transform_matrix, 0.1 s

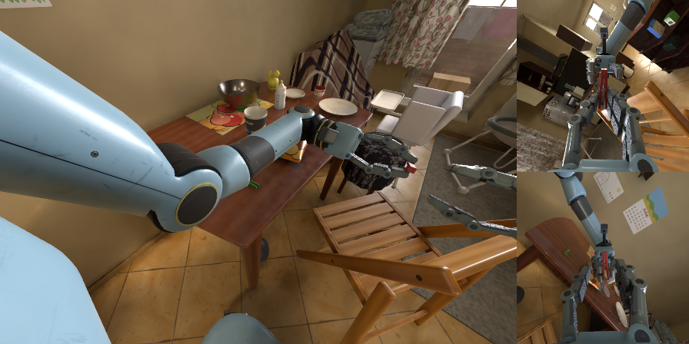R 465 -51 247, 0 100 0, 51 0 86, 43. L 497 3 234, -1 -100 0, -49 0 -87, 14. Camera 134 52 464, 54 46 -71, 65 -76 0
right matrix: -0.861 0.508 -0.001 0.465 -0.004 -0.004 1.000 -0.051 0.508 0.861 0.005 0.247; gripper: 0.043
left matrix: -0.871 -0.491 -0.011 0.497 0.010 0.004 -1.000 0.003 0.491 -0.871 0.002 0.234; gripper: 0.014

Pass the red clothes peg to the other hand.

right matrix: -0.861 0.508 -0.001 0.465 -0.004 -0.003 1.000 -0.049 0.508 0.861 0.005 0.247
left matrix: -0.871 -0.491 -0.010 0.497 0.009 0.005 -1.000 0.004 0.491 -0.871 0.001 0.233; gripper: 0.000
